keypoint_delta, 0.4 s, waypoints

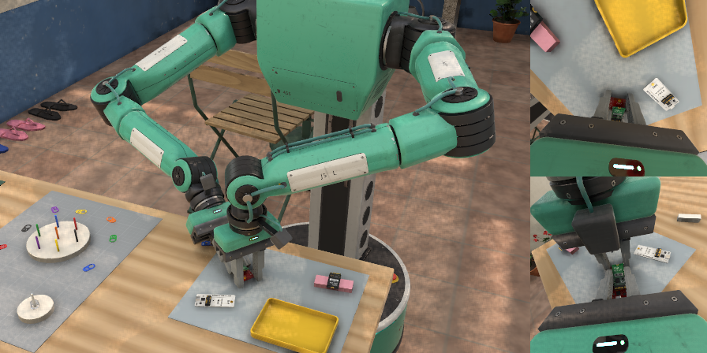R -52 702 825, 44 51 -74, -86 1 -51, 21. L -31 708 796, 0 100 0, -87 0 -50, 29. Camera 720, 0 52 85, 100 0 0

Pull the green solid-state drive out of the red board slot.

R504498495492500496508500506 L500500501507501505491501495
